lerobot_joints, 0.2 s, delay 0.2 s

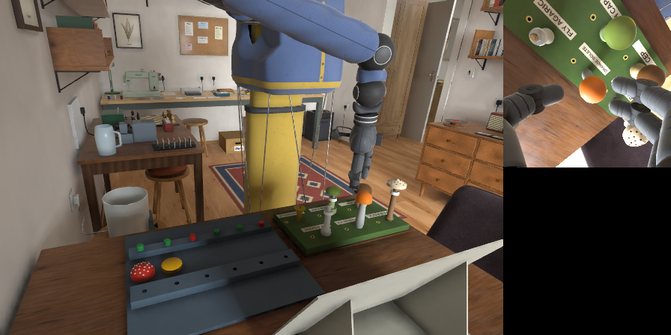R joints 91 35 -112 109 -65 -1 30, 666 -118 940, -7 10 -99, -67 73 13, 56, tips 0 -39 164, 15 39 167, -15 39 166. Torso joints 853. Base. Camera 1310 -721 1293, -86 35 -36, 37 93 3
{"j1.pos": 90.8, "j2.pos": 34.8, "j3.pos": -111.9, "j4.pos": 109.2, "j5.pos": -65.0, "j6.pos": -0.8, "j7.pos": 30.5, "grip.pos": 37, "thumb_x.pos": 0.0, "thumb_y.pos": -39.5, "thumb_z.pos": 164.5, "index_x.pos": 15.2, "index_y.pos": 38.6, "index_z.pos": 166.6, "middle_x.pos": -15.2, "middle_y.pos": 39.2, "middle_z.pos": 166.4, "t1.pos": 852.9, "forward.pos": 0.0, "left.pos": 0.0, "turn_left.pos": 0.0}

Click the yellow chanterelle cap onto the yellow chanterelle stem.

{"j1.pos": 91.4, "j2.pos": 43.2, "j3.pos": -114.8, "j4.pos": 110.4, "j5.pos": -64.2, "j6.pos": -2.4, "j7.pos": 23.0, "grip.pos": 37, "thumb_x.pos": 0.0, "thumb_y.pos": -39.5, "thumb_z.pos": 164.8, "index_x.pos": 15.2, "index_y.pos": 38.4, "index_z.pos": 166.8, "middle_x.pos": -15.2, "middle_y.pos": 38.6, "middle_z.pos": 165.9, "t1.pos": 851.5, "forward.pos": -0.1, "left.pos": -0.2, "turn_left.pos": 0.0}
